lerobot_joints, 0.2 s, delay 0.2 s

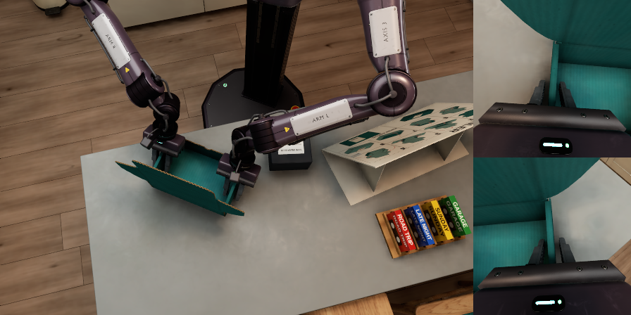R joints 51 36 -86 90 -34 -50 114, 548 -116 33, 54 0 -84, 0 -100 0, 28. L joints 60 34 -97 89 -35 -47 123, 550 113 33, 54 0 -84, 0 -100 0, 28. Torso joints 820. Base. Camera 772 216 1075, -30 -12 -95, -37 93 0
{"right_j1.pos": 51.4, "right_j2.pos": 36.2, "right_j3.pos": -85.9, "right_j4.pos": 89.9, "right_j5.pos": -33.9, "right_j6.pos": -49.7, "right_j7.pos": 113.7, "right_grip.pos": 26, "left_j1.pos": 59.9, "left_j2.pos": 34.3, "left_j3.pos": -96.7, "left_j4.pos": 89.2, "left_j5.pos": -35.4, "left_j6.pos": -46.7, "left_j7.pos": 123.2, "left_grip.pos": 26, "t1.pos": 820.2, "forward.pos": 0.0, "left.pos": 0.0, "turn_left.pos": 0.0}

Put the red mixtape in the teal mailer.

{"right_j1.pos": 52.4, "right_j2.pos": 38.5, "right_j3.pos": -78.0, "right_j4.pos": 96.8, "right_j5.pos": -47.4, "right_j6.pos": -52.0, "right_j7.pos": 119.9, "right_grip.pos": 26, "left_j1.pos": 61.9, "left_j2.pos": 37.5, "left_j3.pos": -89.5, "left_j4.pos": 96.4, "left_j5.pos": -48.3, "left_j6.pos": -48.3, "left_j7.pos": 129.5, "left_grip.pos": 26, "t1.pos": 820.5, "forward.pos": 0.1, "left.pos": -0.1, "turn_left.pos": 0.0}
